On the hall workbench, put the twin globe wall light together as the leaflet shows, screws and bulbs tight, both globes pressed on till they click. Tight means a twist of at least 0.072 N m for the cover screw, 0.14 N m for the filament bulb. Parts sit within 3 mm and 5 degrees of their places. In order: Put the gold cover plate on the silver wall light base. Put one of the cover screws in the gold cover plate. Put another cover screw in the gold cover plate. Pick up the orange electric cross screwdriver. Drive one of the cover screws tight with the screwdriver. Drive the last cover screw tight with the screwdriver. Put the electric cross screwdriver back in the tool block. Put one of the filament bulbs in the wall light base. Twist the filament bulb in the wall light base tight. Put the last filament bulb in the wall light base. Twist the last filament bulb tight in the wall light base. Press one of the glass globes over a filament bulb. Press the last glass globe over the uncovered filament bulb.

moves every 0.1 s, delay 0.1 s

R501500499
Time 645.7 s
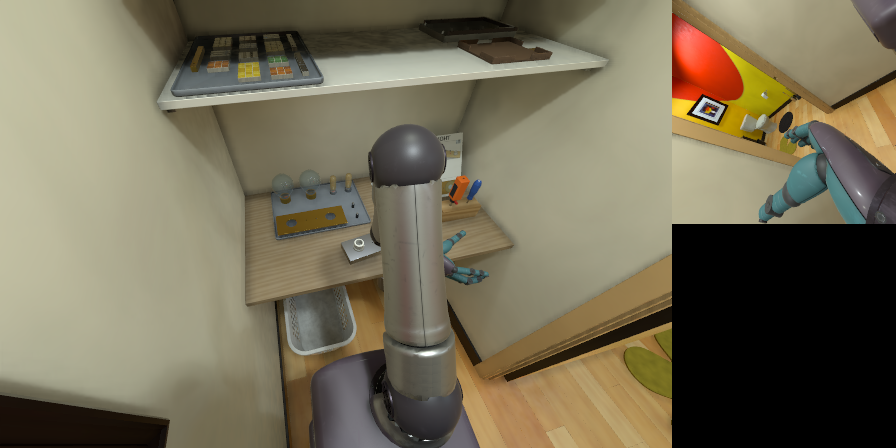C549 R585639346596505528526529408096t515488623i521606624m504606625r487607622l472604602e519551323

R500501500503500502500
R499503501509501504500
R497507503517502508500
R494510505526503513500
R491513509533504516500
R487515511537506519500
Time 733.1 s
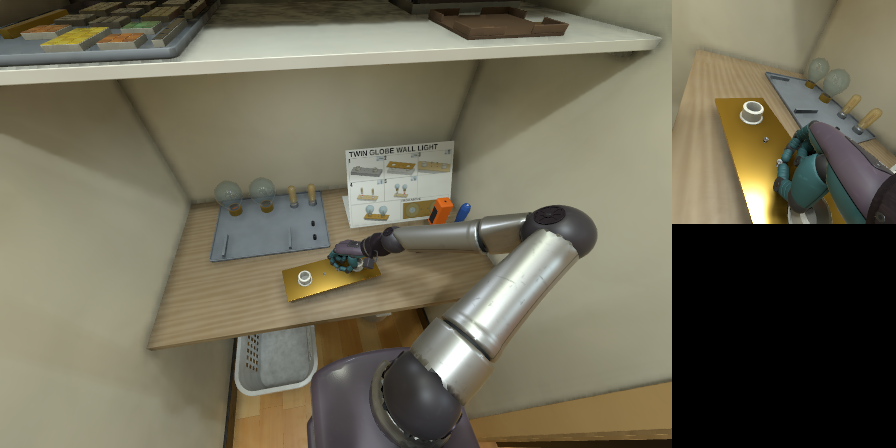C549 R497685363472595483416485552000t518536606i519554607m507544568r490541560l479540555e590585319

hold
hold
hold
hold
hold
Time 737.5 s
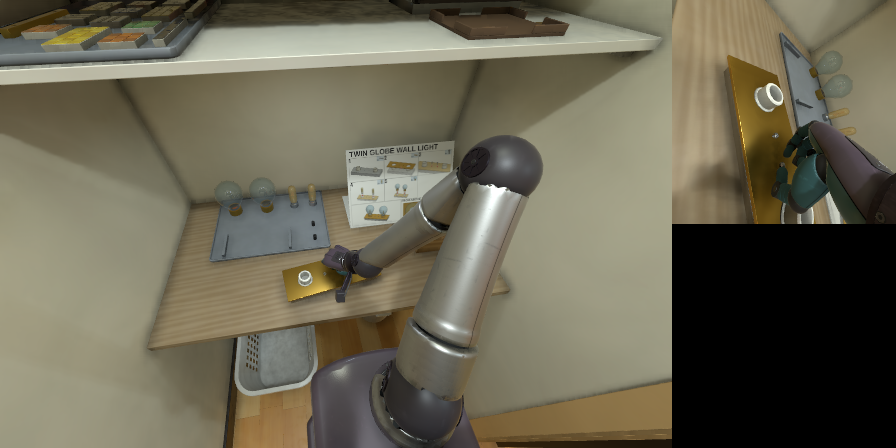C549 R497684361516596525415500553005t517533607i518561609m506543574r490540566l479539560e552556323

Ri501494500
Rt500501500i500494500
Rt500501500i500494499
Rt500502500
Rt500503500
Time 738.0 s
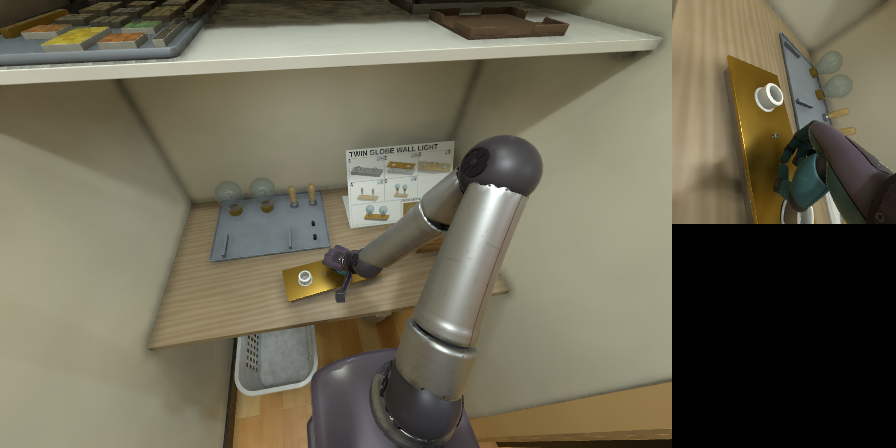C549 R497684361516596525415500553000t517536607i519552608m506543574r490540566l479539560e552556323

Rt500504500i500499500
Rt500505500
Rt500505500
Rt501502498i501497498r500500499l500500499
Rt501502498m500500497r500500497l500500498
Rl500500497
Rm500500497r500500497
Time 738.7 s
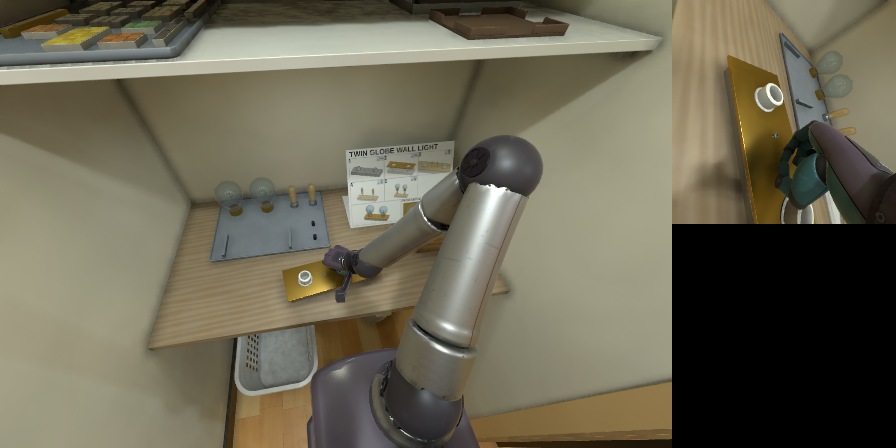C549 R497684361516596525415500553000t518540607i520551608m506543573r490540565l479540559e552556323

Rm500500497r500501498l500500498
Rr500501498
Rl500501499
Rm500500499r500501499
Rl500500499
hold
Ri500498499
Rt500502499
R501497500499500501500t500500499i500500499
R501492501496500503500t500496500i500505500m500500502r500500502l501500502
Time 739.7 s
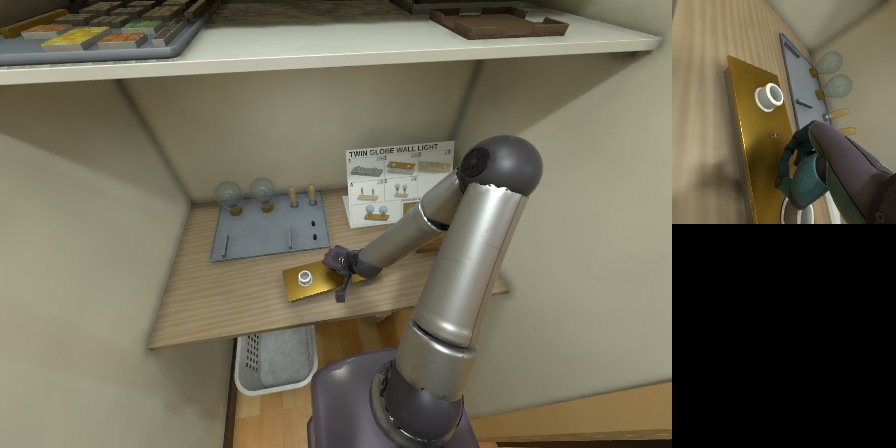C549 R497684361516596525415500553000t518540607i519551608m507544568r490541561l478540555e552556323

R501489502492500506500t500491501i499511500r500498503l501499503
R501489503487500509500t500491500i498512500m500500506r500498504l501498503
R501491504483500510500r500499503l500499502
R502492504482500511500i499503500l500500502
R502493503485500509500
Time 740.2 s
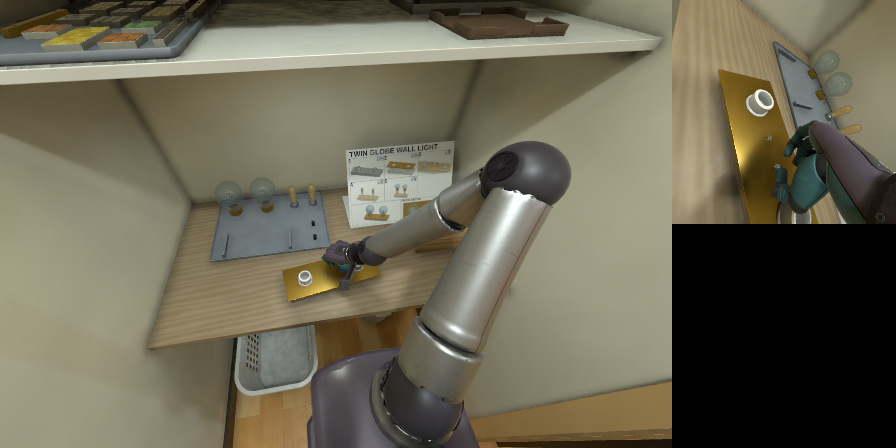C549 R497681361507599511415500553008t518530606i518564608m507543574r490540565l479538558e559556320

R501495501490500506500
hold
hold
hold
hold
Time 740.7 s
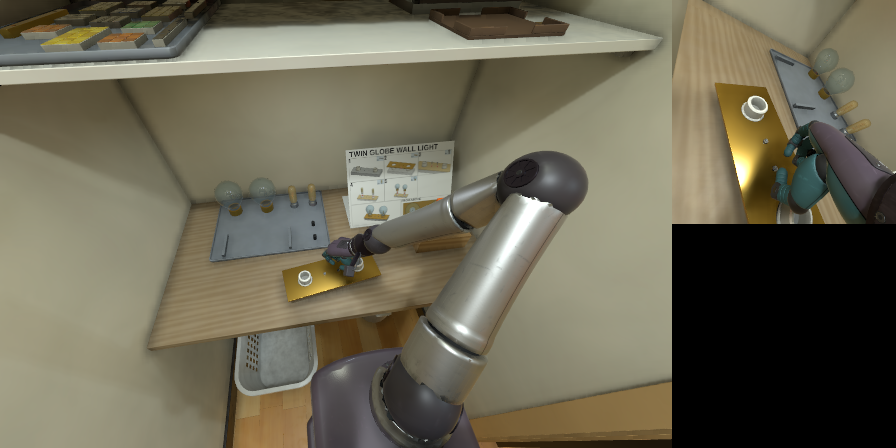C549 R497680362500600500415500553009t518530606i518564608m507543574r490540566l479539559e566559319

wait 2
R501489499
R501478499501500501500
R503471500502500503500
R507471500504500507500
R518473504507500513500
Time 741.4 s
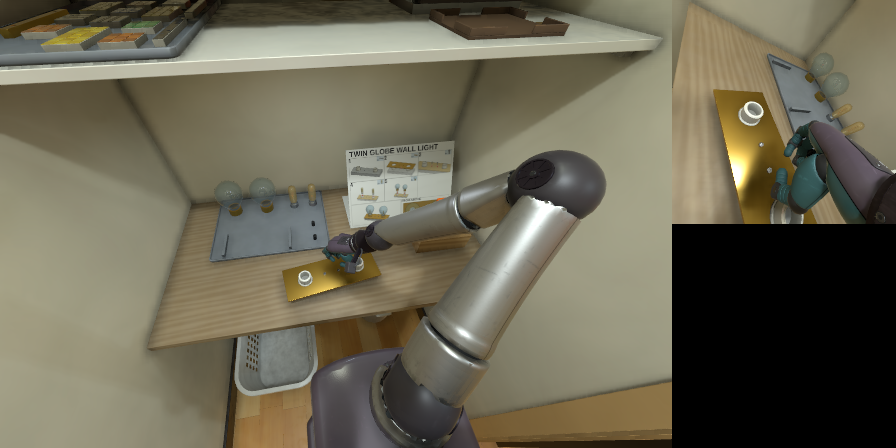C549 R497674362499600501415498553009t518530606i518564608m507543574r490540566l479539559e567556315

R530474507511500519500
R542473512515500525500
R551471515518500529500
R554473516519500530500e590617418
R551476515519501529500e564619423
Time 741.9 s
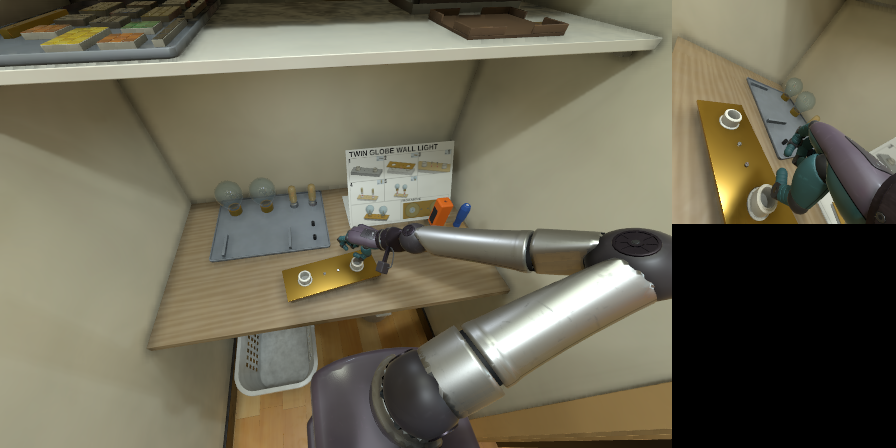C549 R508664366472595516420467550009t518530606i518564608m507543574r490540566l479539559e598575297

R539483512516501524500e539600440
R526489507512501518500e521579457
R514495504508500511500e510549475
Re503527489
hold
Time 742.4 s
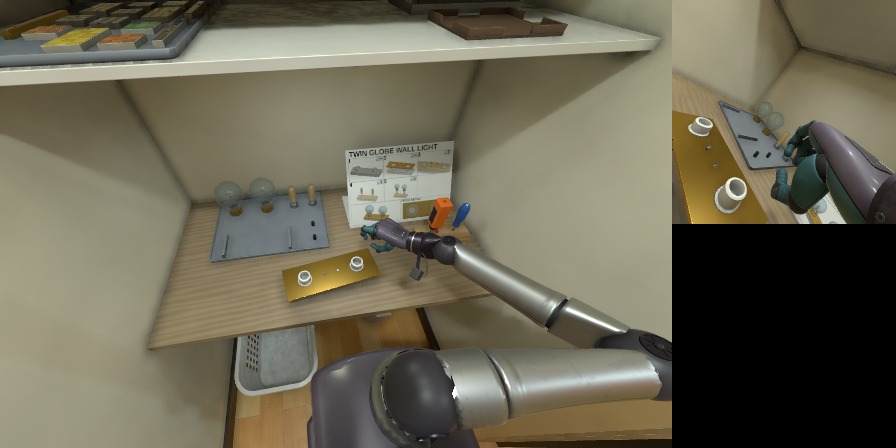C549 R520658371448579533433439542009t518530606i518564608m507543574r490540566l479539559e614611275

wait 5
R499500499
R498500499
hold
hold
hold
